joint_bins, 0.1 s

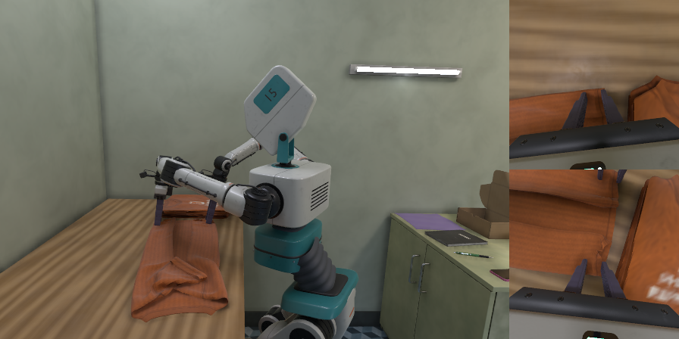R joints 123 22 -120 108 -72 56 35, 449 -39 19, 18 15 -97, 66 -75 0, 34. L joints 104 7 -109 51 -76 84 -97, 618 100 18, 11 9 -99, 66 -75 0, 34. Torso joints 202. Base. Camera -417 1039 518, 50 -85 -19, -86 -51 3

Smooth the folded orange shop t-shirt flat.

128 128 128 128 128 128 128 62 128 128 128 128 128 128 128 65 128 128 128 128
